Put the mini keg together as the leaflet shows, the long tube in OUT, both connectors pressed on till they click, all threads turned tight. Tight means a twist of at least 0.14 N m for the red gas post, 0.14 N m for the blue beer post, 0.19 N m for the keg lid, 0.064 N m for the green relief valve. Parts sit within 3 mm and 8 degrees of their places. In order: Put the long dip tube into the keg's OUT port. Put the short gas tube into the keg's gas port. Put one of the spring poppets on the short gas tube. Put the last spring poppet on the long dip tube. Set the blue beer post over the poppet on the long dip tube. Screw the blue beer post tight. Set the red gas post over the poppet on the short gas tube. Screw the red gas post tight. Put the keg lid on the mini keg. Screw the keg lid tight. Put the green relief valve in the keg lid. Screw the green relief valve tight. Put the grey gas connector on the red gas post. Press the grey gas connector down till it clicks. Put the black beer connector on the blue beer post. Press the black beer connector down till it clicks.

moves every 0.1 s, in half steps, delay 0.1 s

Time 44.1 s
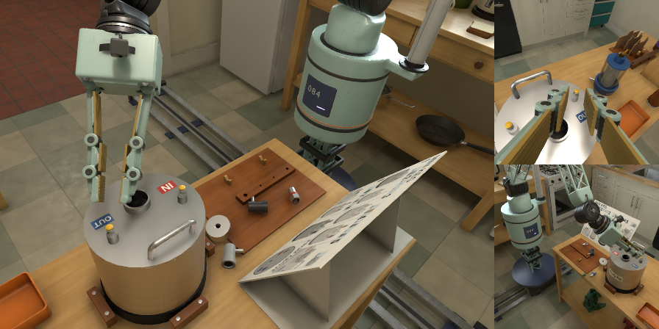C545 R455610350503565424400496493029e510464463

R499532602506470498500
R501542600506466498500
R503550596508464500500
R503558590508462498500
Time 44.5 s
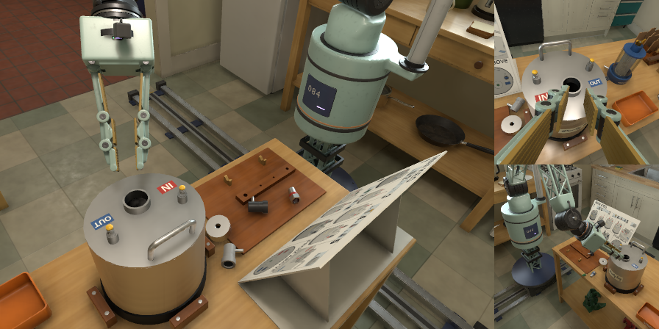C545 R455617374519568429405496470029e498467475

R507564586508460498500
R507574580508460498500
R512580574508462500500
R516586565508466500500
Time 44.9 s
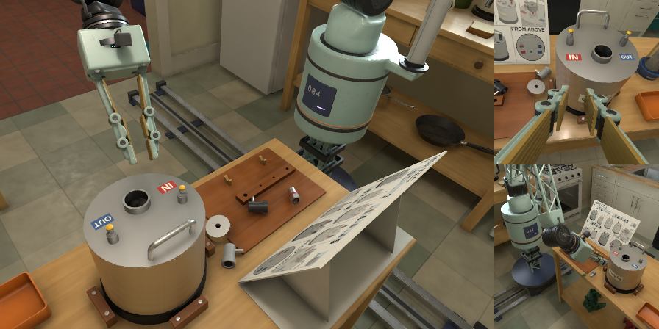C545 R456629390535570438414497448029e489475477

R518594553508468500500
R521598537506472500500
R523602523506476500500
R524592511506480502500
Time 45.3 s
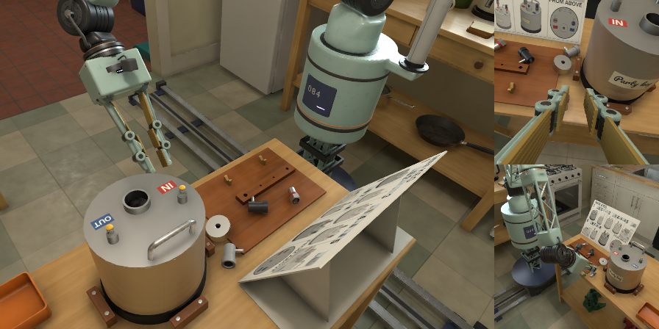C545 R460650402548573451430499429029e476492473

R520576499504486502500
R516552497504492502500
R508532496502496502500
R504514496
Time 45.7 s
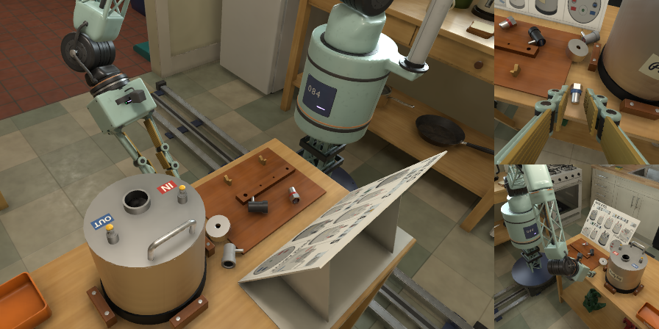C545 R464665402553574458437500422029e472502467

hold
hold
hold
hold
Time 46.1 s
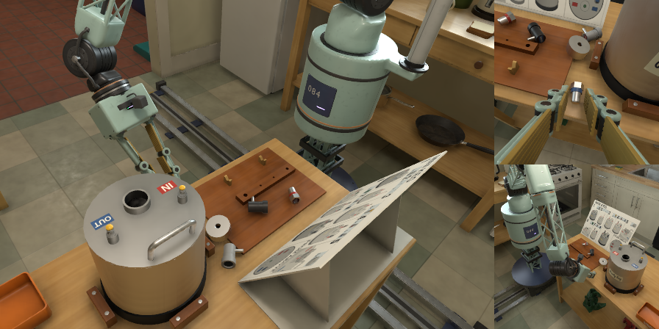C545 R465666401552574458437500422029e472502467

R504514496
R508526494
R510534492
R508530492500500502500
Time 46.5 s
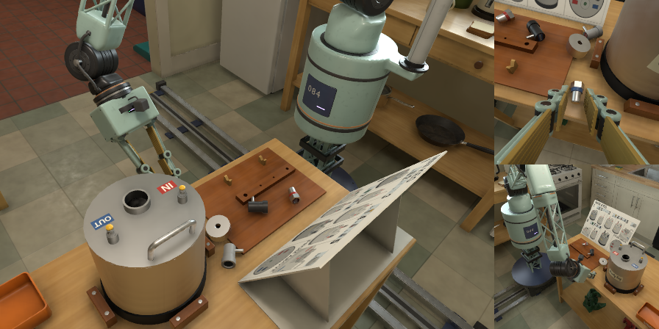C545 R466670401553574458437500422029e471505465

R504518494
hold
hold
hold
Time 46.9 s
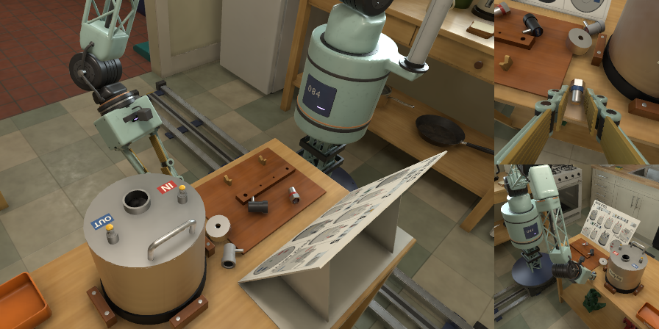C545 R467673400552574458437500422029e471506464

R500500500500500500471
hold
hold
hold
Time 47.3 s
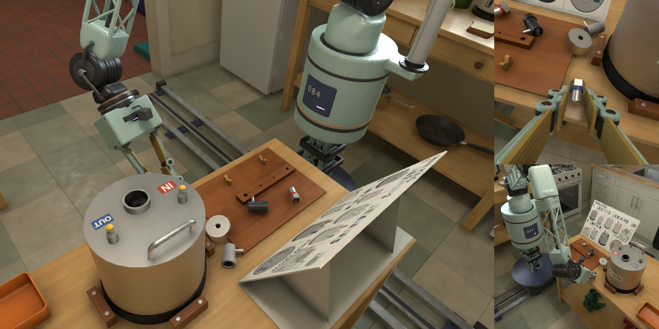C545 R467673400552574458437500422019e471506464

hold
hold
R500498502
R500484502
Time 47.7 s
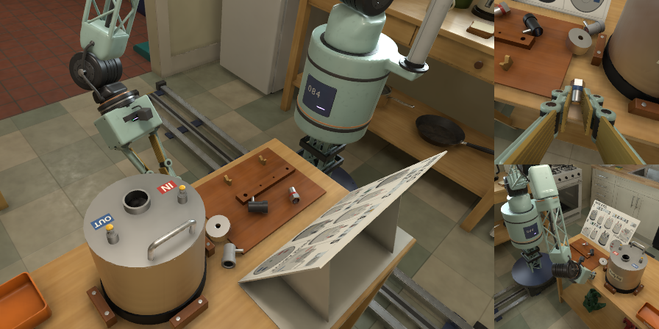C545 R467673400552574458437500422018e471506464

R500462504496498504500
R498432508486494514500
R496406510475488523500
R494392506469484531500
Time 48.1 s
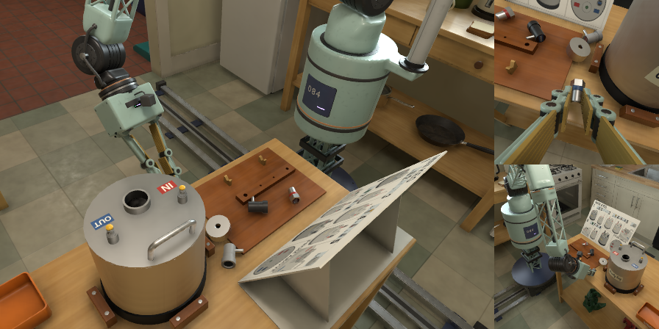C545 R466660401546575452441485421018e477493470

R494394498467480537500
R492402490467476541500
R491408484469474543500
R491418478471474545500
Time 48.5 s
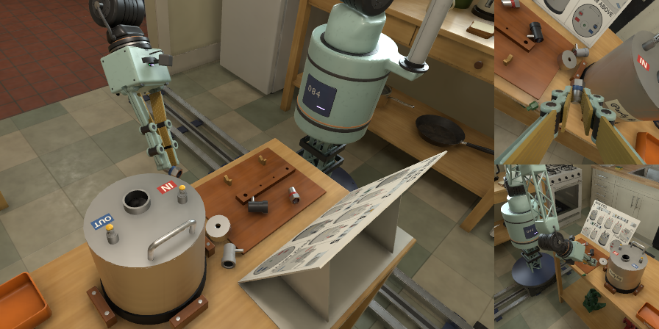C545 R465638399532574441465451420018e489473478

R491426474472474547500
R493434468476474549500
R493440466478472551500
R493444462482472553500
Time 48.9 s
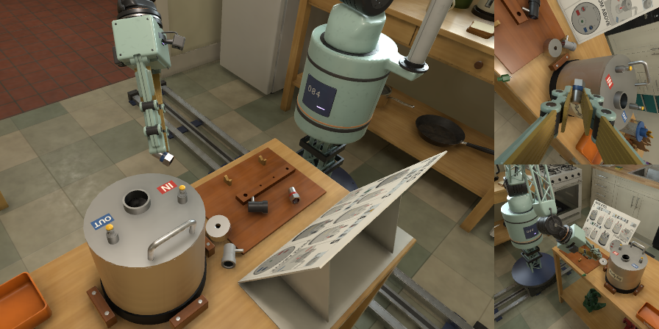C545 R463623393518572433503431428018e501462481

R491448458484472554500
R492450452486472554500
R492456450488472554500
R492458446490472554500
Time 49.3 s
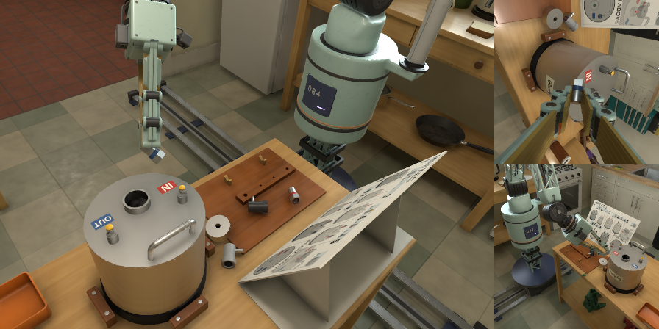C545 R461613383505569428545434439018e511455480

R492460440492472554500
R492464434494472554500
R490466428494472554500
R491472416496470554500
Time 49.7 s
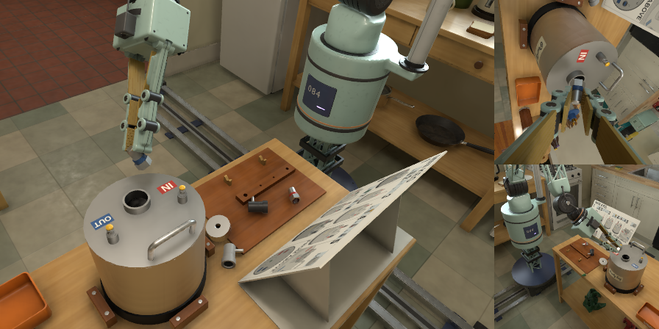C545 R459605369494566425579457456018e518453475

R489478406498470554500
R489490400498474552500
R489500400499476546500
R491518418499482534500
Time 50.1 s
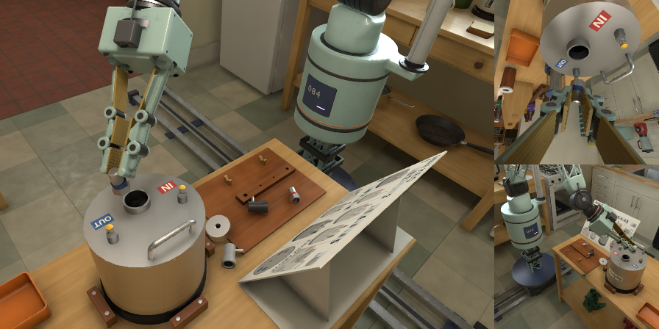C545 R457603348487563424596490475018e521457464

R494530446499488522500
R497528474498494512500
R500520490
R500510500
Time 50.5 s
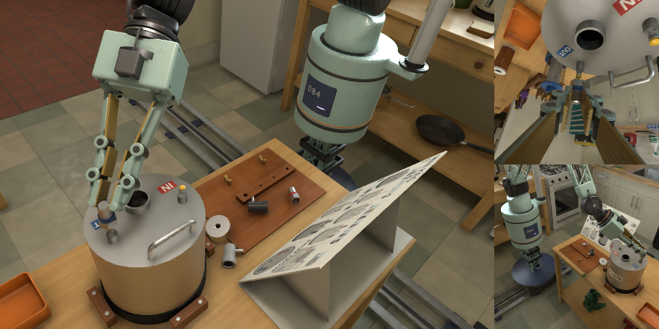C545 R456608341485562423598500481018e519461458

hold
R500502500
hold
hold
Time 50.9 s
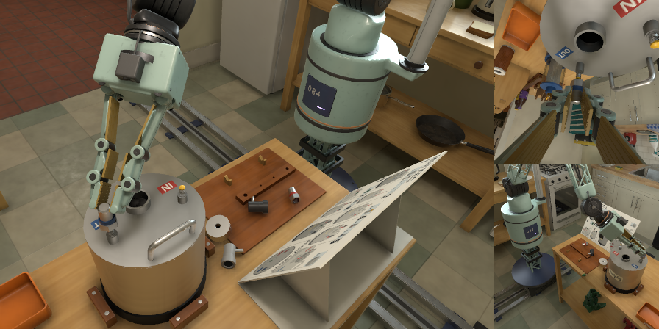C545 R456608341484562423598500480018e519462458

R500506500500500498500
R500510500
R500516500
R500518500
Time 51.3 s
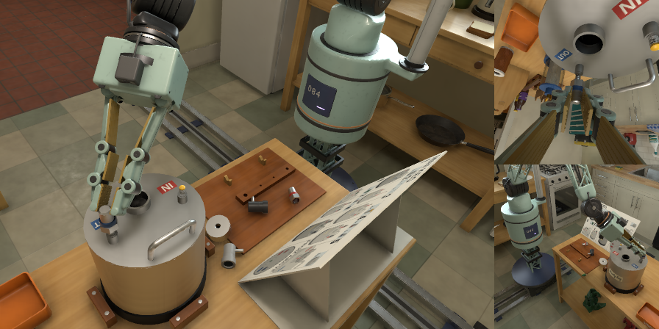C545 R456610341485562423598499481018e518463457

R500520500
R500520500
R500518500
R500520500
